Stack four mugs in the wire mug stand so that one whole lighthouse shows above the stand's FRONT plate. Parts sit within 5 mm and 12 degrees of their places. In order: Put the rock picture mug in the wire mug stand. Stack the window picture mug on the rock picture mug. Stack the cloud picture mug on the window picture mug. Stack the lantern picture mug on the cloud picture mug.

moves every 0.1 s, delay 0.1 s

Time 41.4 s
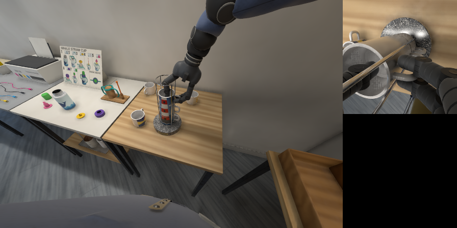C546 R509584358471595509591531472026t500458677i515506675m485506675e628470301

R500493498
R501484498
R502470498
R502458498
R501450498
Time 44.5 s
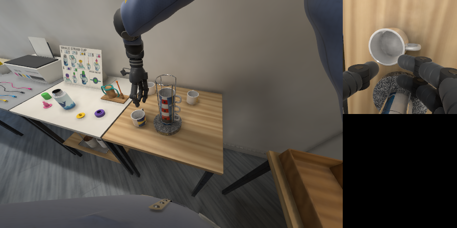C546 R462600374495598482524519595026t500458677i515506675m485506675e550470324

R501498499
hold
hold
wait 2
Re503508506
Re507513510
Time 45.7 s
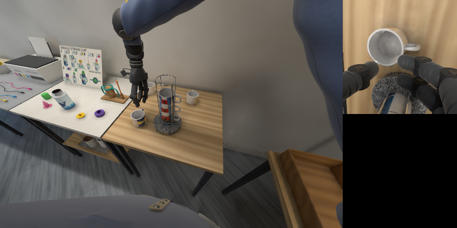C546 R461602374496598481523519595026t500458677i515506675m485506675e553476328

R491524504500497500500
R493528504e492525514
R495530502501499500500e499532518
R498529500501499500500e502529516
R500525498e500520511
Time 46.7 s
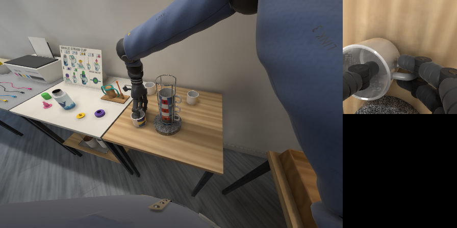C546 R458624375497598482519519596026t500458677i515506675m485506675e548493337

hold
Rt500514500i500493495m500492495
Rt500516499
Rt500516499i500493495m500493495
Rt500515498i500495496m500496496
Rt500515498m500496496
Rt500515497i500498497m500495495
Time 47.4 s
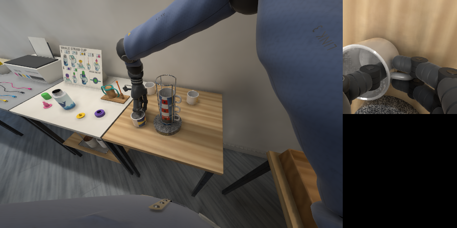C546 R458624375497598482519519596000t500477676i515498670m485498669e548492337

Rt500515496i500496496m500494494
Rt500516495i500493494m500491493
Rt500516495i500490493m500487492
Ri500487492m500488493
hold
hold
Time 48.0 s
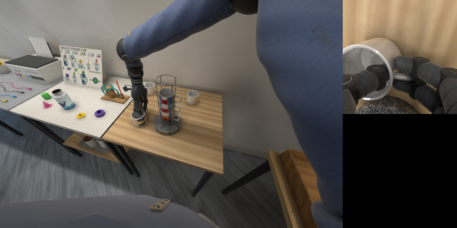C546 R458624375497598481519519596000t500483677i515500669m485500669e548492337

R500491499
R501482499500501500500
R503470499500506500500
R505461498500512500500
R509450497500519500500
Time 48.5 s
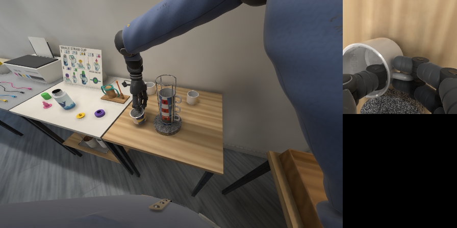C546 R459616375496598482525518595000t500482677i515500669m485500668e550489336

R512443496500524500500
R513439497500527500500
R514438496500527500500
R514437495499527500500
R515438494499527500500
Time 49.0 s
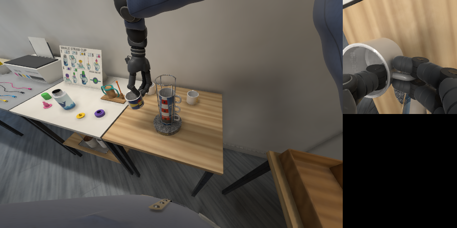C546 R465585374488598487565517574000t500482677i515500669m485500668e567478329

R517439493500527499500
R519440492500527499500
R523441491499527500500e527473473
R527445490499527500500e528470468
R533453487500526499500e532475469
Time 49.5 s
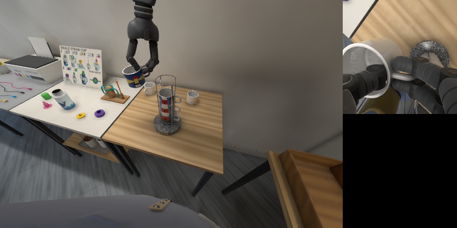C546 R476554370483598495593517533000t500482677i515499669m485500668e583465318

R539462485500525499500e535476466
R545477483499524500500e542485468
R548489481499523500500e548497475
R544500482499521499500e545506484
R536504484499518499500e538508488
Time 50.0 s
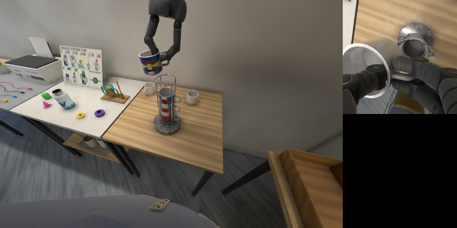C546 R498540362483599503598517489000t500482677i515499669m485500668e604455301

R524505488500513499500e527507492
R514504492500508499500e517505494
R506502496500504500500e508503498
hold
R499498500499500500500
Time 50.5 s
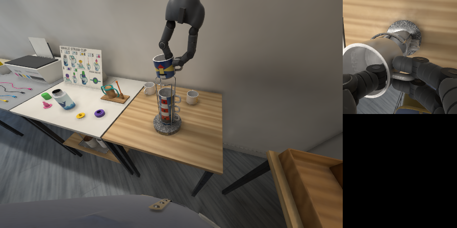C546 R508543358484599506594517472000t500482677i515499669m485500668e617458296

hold
hold
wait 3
R497499499
hold
hold
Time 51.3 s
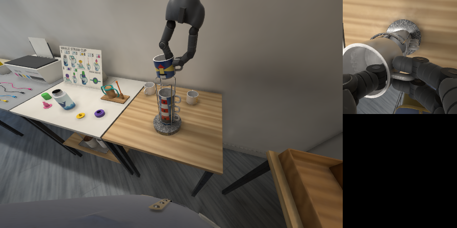C546 R508543358484599505594516472000t500482677i515499669m485500668e616458297

R499498499
hold
R499501499
R499507500
R499511500
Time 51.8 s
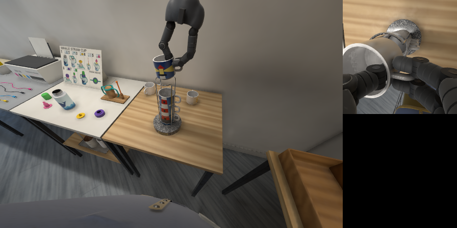C546 R508544358484599505595516472000t500482677i515499669m485500668e617458297

R499509500
R498506500
R497505500
R498505499500500502500
R499506499501500503500
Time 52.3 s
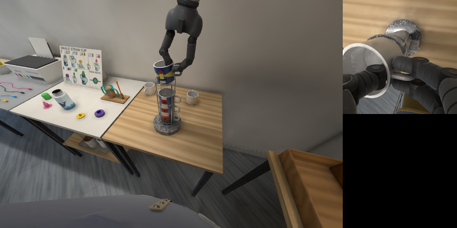C546 R508549358484599504594516472000t500482678i515499669m485500668e617460299

R502508499502500505500
R502511498502500508500
R503514498502500508500
R503518498502500507500
R500518498
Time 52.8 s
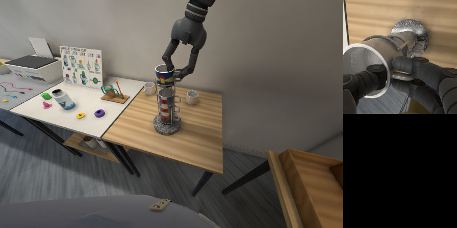C546 R509555358474596507592527472000t500482678i515499668m485500668e628469300

R499515499501500502500
R498512500
R499512499e504507503
R499512499e503506503
R499510499
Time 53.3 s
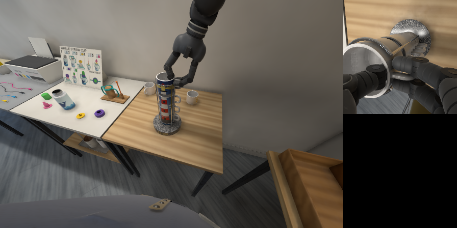C546 R509564358471595508591530473000t500482678i515499668m485500668e633476302

R499507499
R499504499
hold
hold
Rt500495499i500506505m500506505
Rt500490498i500508505m500508505
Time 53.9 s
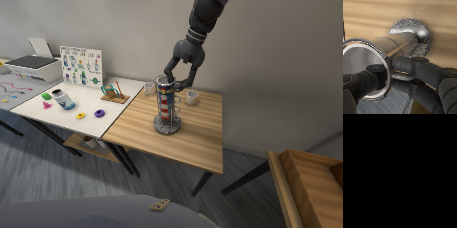C546 R509567357471595509591530473000t500482678i515499668m485499668e633478303

Rt500493497i500510506m500510506
R499500500t500490498i500507504m500507504
Rt500485500i500501502m500501502
Rt500484502m500498501
R498499499i500497500m500497500
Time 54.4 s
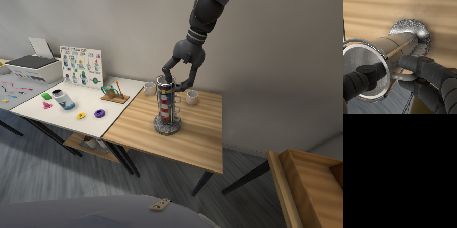C546 R510568358471595509591530473019t500468675i515509675m485509675e633478304

Rt500496501
hold
hold
R500493499
R502485498
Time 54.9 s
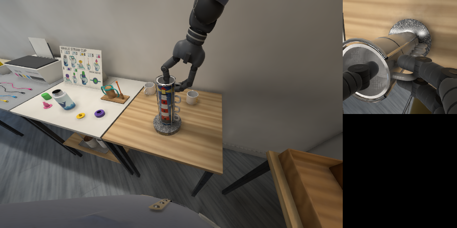C546 R509567357471595508591530473026t500457677i515506675m485506675e633478304

R505474497
R508466496
R514463495
R520464493e512485474
R527467491
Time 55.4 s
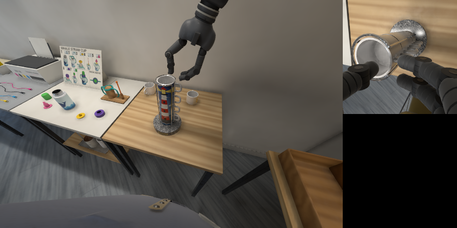C546 R515552356471595509591531473026t500457677i515506675m485506675e636473296

R532471490
R534479490
R532486490
R524491492499500499500
R516494494
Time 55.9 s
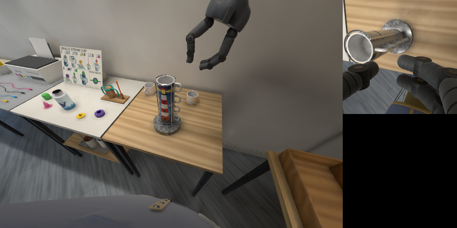C546 R532540351470595509591531473026t500457677i515506675m485506675e647469281

R506497497
hold
hold
hold
hold
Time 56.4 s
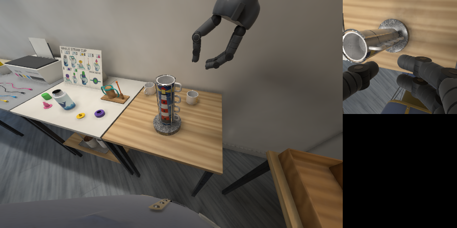C546 R535540350471595508591530473026t500457677i515506675m485506675e649469278

hold
hold
hold
hold
hold
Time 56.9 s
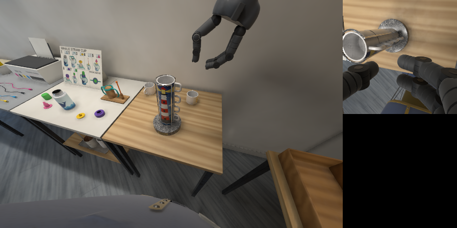C546 R535540350471595508591530473026t500457677i515506675m485506675e649469278

hold
hold
hold
hold
hold
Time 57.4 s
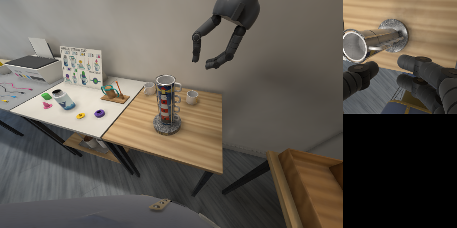C546 R535540350471595508591530473026t500457677i515506675m485506675e649469278

done
